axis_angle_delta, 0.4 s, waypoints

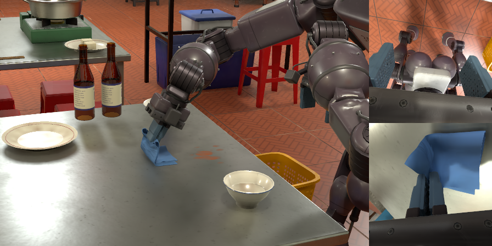R 814 -178 680, 47 -3 -88, -88 3 -48, 3. L 490 64 801, 0 0 -100, 0 -100 0, 94. Camera 1310 1191 1273, -36 -86 -36, -93 38 3

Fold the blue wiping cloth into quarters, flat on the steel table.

right position: -0.5 0.1 -0.1; rotation: 0.00 -1.00 -0.01 1.7; gripper: 0.0
left position: 0.0 0.0 0.0
